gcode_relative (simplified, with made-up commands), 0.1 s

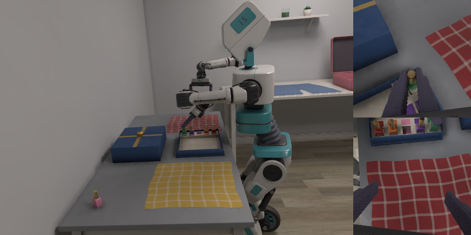R 420 -245 176, 0 39 -92, 100 0 0, 128. L 471 -1 83, 68 -5 -73, -7 -100 0, 15. Base. Camera -50 1553 648, 33 -90 -29, -94 -32 -8

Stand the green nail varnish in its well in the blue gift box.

T2 G91 G1 X-0.4 Y-0.2 Z-4.9 A0.0 B0.0 C0.0 S8.5
